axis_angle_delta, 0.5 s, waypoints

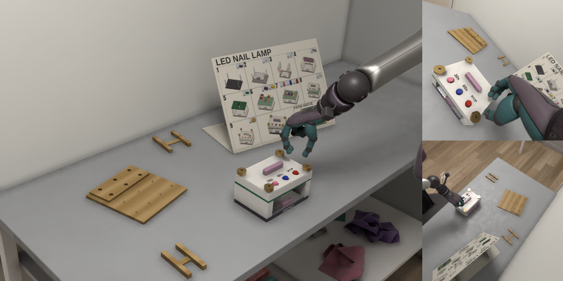R 490 81 137, 0 0 -100, 95 32 0, 27, tips 15 26 125, 23 68 125, 7 68 125, -10 40 66, -21 39 59. Base. Camera -275 1161 891, 62 -61 -49, -69 -73 3

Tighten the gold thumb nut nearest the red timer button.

position: -3.7 -0.1 -1.5; rotation: -0.01 -0.01 1.00 9.2; gripper: 2.7; thumb: 0.0 0.0 0.0; index: 0.0 0.0 0.0; middle: 0.0 0.0 0.0; ring: 0.0 0.0 0.0; little: 0.0 0.0 0.0
base: 0.0 0.1 0.0
